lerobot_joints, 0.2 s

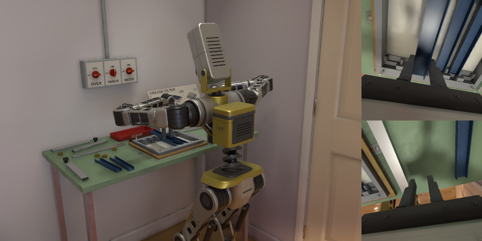R joints 114 72 -115 126 -85 84 -124, 342 -284 88, 0 1 -100, -7 -100 -1, 25. L joints 83 23 -83 111 81 -96 86, 380 36 77, 7 0 -100, -1 -100 -1, 30. Torso joints 386. Base. Camera -1020 1057 652, 75 -60 -27, -63 -78 -3
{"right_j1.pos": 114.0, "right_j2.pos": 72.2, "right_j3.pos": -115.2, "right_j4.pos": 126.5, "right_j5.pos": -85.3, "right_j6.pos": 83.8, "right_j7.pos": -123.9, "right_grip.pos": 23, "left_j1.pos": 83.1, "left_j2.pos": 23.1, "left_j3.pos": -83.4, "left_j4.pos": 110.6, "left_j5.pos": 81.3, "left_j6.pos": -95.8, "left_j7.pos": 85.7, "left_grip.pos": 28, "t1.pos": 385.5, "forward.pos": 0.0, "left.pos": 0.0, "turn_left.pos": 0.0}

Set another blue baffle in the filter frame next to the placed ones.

{"right_j1.pos": 113.9, "right_j2.pos": 82.0, "right_j3.pos": -115.2, "right_j4.pos": 125.2, "right_j5.pos": -88.4, "right_j6.pos": 86.8, "right_j7.pos": -132.8, "right_grip.pos": 23, "left_j1.pos": 82.2, "left_j2.pos": 19.8, "left_j3.pos": -84.3, "left_j4.pos": 108.6, "left_j5.pos": 79.1, "left_j6.pos": -94.8, "left_j7.pos": 86.8, "left_grip.pos": 0, "t1.pos": 385.5, "forward.pos": 0.0, "left.pos": 0.0, "turn_left.pos": 0.0}
